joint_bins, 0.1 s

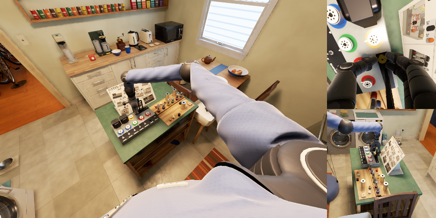R joints 79 14 -99 76 -76 -7 147, 836 39 930, 0 0 -100, 100 9 0, 20, tips 0 -22 175, 15 19 177, -15 23 178. Torso joints 902. Base. Head -17 49. Camera 150 -11 1717, 62 -20 -76, -29 -96 1

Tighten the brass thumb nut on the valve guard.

130 128 124 129 133 131 100 48 128 128 128 128 129 129 128 127 128 128 128 128 128 128 128
